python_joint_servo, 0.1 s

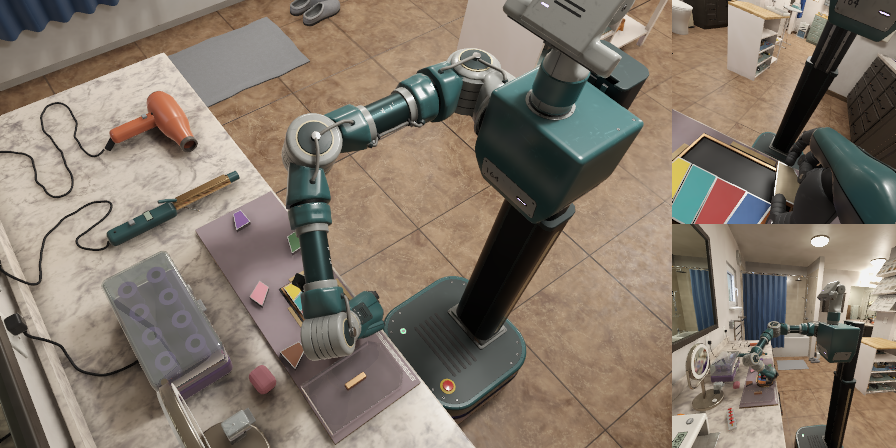R joints 90 8 -113 75 -57 100 68, 441 -11 40, 0 -31 -95, -100 -2 0, 23, tips 17 20 107, 17 72 108, 7 45 63, -10 43 56, -22 42 51. Torso joints 723. Base. Camera 743 355 1047, -33 -46 -82, -82 57 1
arm.servo_j([1.579, 0.145, -1.966, 1.310, -0.997, 1.742, 1.181])
arm.gripper.move(0.023)
arm.move_thumb(0.017, 0.020, 0.107)
arm.move_index(0.017, 0.072, 0.108)
arm.move_middle(0.007, 0.045, 0.063)
arm.move_ring(-0.010, 0.043, 0.056)
arm.move_little(-0.022, 0.042, 0.051)
torso.move(0.723)
base.move(0.000, 0.000, 0.000)

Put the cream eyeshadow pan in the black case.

arm.servo_j([1.576, 0.149, -1.966, 1.316, -1.000, 1.729, 1.189])
arm.gripper.move(0.008)
arm.move_thumb(0.017, 0.028, 0.104)
arm.move_index(0.018, 0.063, 0.104)
